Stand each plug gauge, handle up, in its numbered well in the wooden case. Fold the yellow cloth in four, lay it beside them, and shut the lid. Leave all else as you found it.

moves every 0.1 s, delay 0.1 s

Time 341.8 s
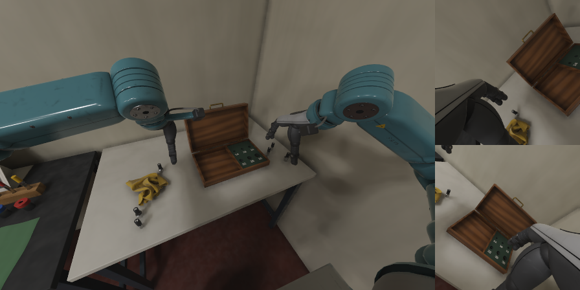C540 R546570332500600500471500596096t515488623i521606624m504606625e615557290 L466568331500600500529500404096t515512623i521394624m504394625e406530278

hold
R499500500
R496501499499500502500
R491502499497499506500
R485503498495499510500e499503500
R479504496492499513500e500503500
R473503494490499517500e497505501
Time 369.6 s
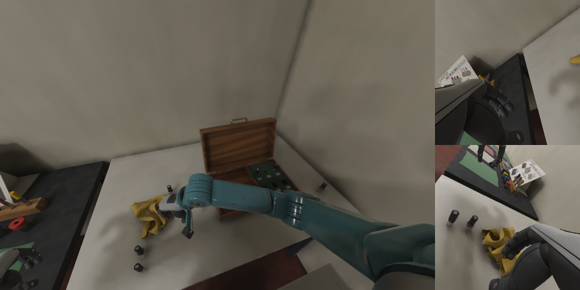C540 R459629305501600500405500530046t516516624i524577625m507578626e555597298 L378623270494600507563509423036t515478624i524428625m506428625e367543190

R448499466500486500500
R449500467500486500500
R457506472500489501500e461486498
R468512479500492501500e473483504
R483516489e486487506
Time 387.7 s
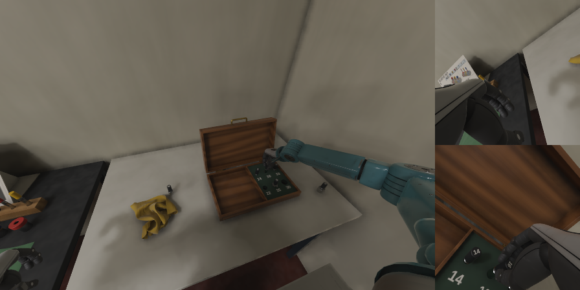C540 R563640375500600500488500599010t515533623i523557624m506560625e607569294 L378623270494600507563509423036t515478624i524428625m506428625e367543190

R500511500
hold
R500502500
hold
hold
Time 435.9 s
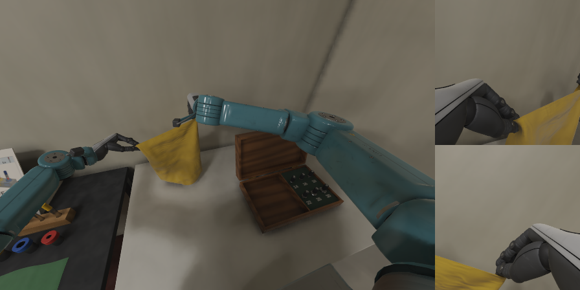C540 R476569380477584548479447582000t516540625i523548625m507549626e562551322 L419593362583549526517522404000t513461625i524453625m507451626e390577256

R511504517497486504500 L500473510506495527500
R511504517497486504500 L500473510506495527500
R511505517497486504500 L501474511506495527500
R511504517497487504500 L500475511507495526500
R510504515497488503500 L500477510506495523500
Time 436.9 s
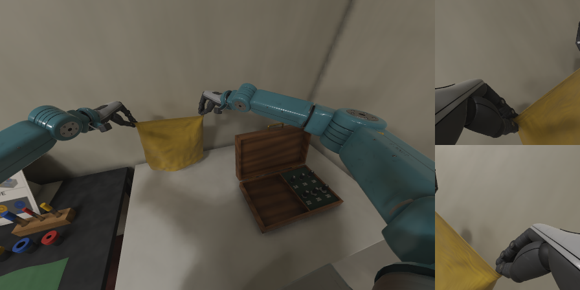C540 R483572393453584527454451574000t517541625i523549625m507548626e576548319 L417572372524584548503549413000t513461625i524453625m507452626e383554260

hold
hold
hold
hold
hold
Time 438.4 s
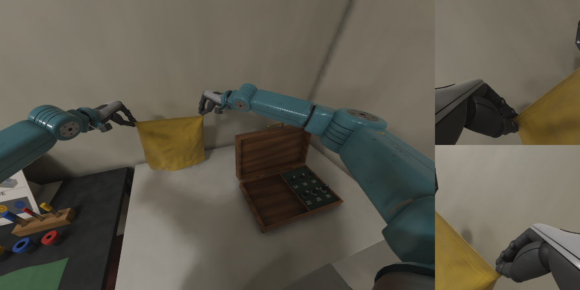C540 R484572393452584527454450574000t517541625i524550625m507548626e576548319 L417572372524584549503549413000t513461625i524453625m507452626e383554260

hold
hold
hold
hold
hold
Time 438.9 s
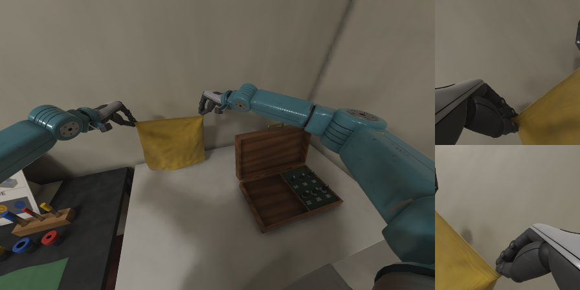C540 R484572393452584527454450574000t517541625i524550625m507548626e576548319 L417572372524584549503549413000t513461625i524453625m507452626e383554260

hold
hold
hold
hold
hold
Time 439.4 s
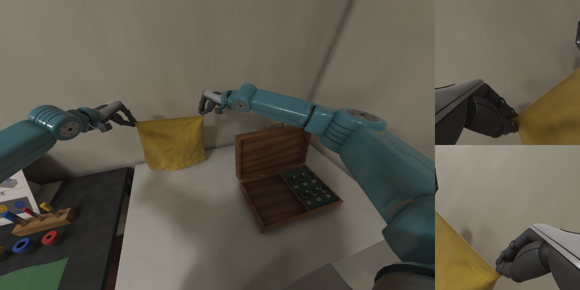C540 R484572393452584527454450574000t517541625i524550625m507548626e576548319 L417572372524584549503549413000t513461625i524453625m507452626e383554260

hold
R502505496499500499500e504497499 L500505496499500500500
R503510490498500498500 L502510491498500500500
R506518481497500497500 L505518481496500500500
R508524472495500497500 L508524472494500499500
R512527461494500496500 L511526461494500499500
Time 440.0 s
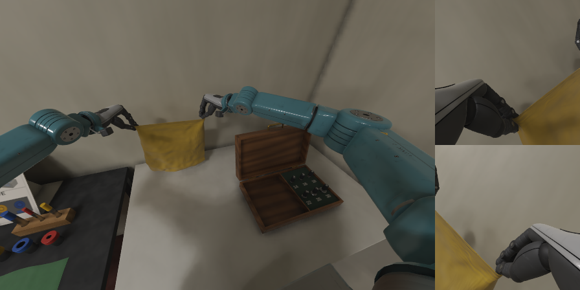C540 R485576389454585525453453575000t517541625i524550625m507548626e579549318 L419576368524585546503547412000t513461625i524453625m507452626e382556257

R515525452495500496500 L514525452494500499500e484509471
R517523447495500496500 L516523447493500500500
R518521446495500496500 L517522446493500500500
R518522446494500496500 L517522446493500499500
R517522446495500496500e524504484 L516522446493500499500
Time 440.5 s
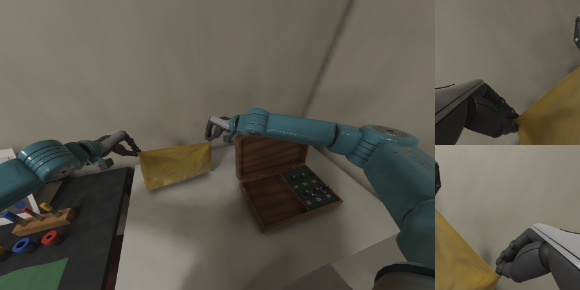C540 R492588364458589517451462579000t517541625i524550625m507548626e593555311 L427588344524590537504538407000t514461625i524453625m507452626e374561244

R517523447495500496500 L515524447494500500500
R517527449496500497500 L515527449495501500500
R516533452497500498500 L515533452496501500500
R514538456 L513539455e498511472
R513542459 L512544458
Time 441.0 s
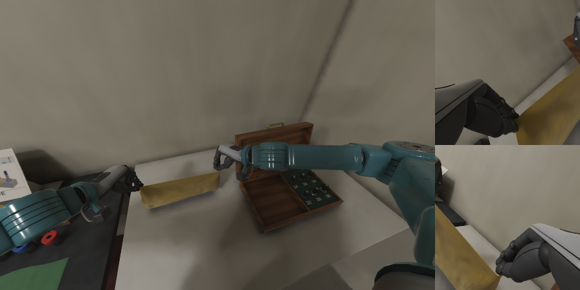C540 R500602337463592510449471581000t517541625i524550625m507548626e603560302 L435601317524592530504530405000t514461625i524453625m507452626e371566229

R513544462501500500500 L511545461500500500500
R512541466 L510542466
R510535471501500501500e506516484 L508536471500500500500
R507525480e503510489 L505526479500500500500
R504516488 L503517487
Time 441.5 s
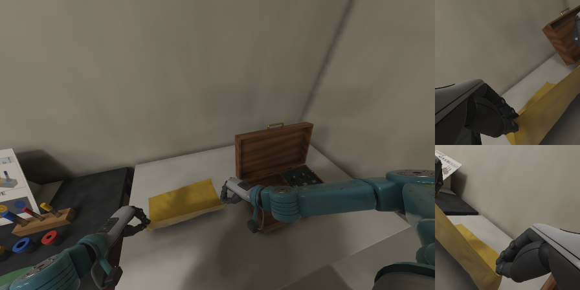C540 R506623318462592511449470581000t517541625i524550625m507548626e608570292 L440622298525592531504531405000t514461625i524453625m507452626e372575216

R502507495 L501508494
L500504497
hold
hold
hold
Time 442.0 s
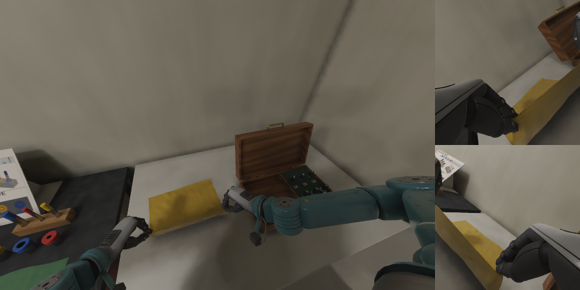C540 R507627315462592511449470581000t517541625i524550625m507548626e609572290 L442627295525592531504531405000t514461625i524453625m507452626e373577213

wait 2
R500500501 L498500501
R498500506500500499500 L496501506499500500500
R494501514499500498500 L493502513497499501500
R488502528496499496500 L489502524494498501500
R483503540494499493500 L484503535492498501500
R478503551493498492500e467490536 L480504545490497502500e502493538
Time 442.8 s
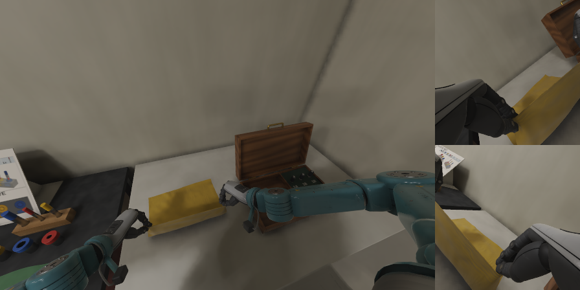C540 R503628325467594506447477581000t517542625i524550625m507548626e603572297 L438628304523594524505524403000t514461625i524452625m507452626e373576220

R475505556492498491500e460486538 L478505550488497502500
R475509557493498491500e456487535 L479510549488497502500
R477515553494497492500e455490529 L480516546490496502500
R479523549496497494500e454494523 L482523541492496501500
R481528545497497495500 L484528537494497501500
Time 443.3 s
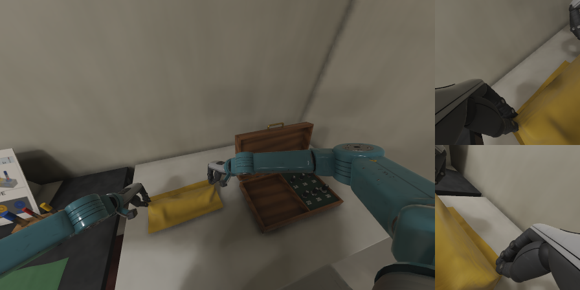C540 R492634350480598493441494581000t517542625i524550625m507548626e585567311 L428634326519598509511507401000t514460625i524452625m507451626e377574238

R484529539498497495500 L487530532496497502500
R487528533499498496500 L489529527497497502500
R491526525 L491527520498498501500
R493525518 L493525515
R496521512 L495521511499500500500
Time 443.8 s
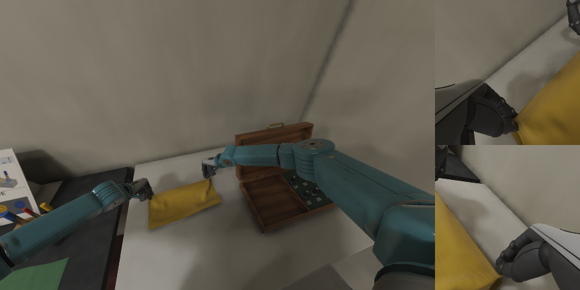C540 R486649367485598489438500579000t517542625i524550625m507548626e563568317 L423649340517599503515501401000t514460625i524452625m507451626e387578251

R497516508 L496516507
R499509504500500499500 L497509504
R500504501
hold
hold
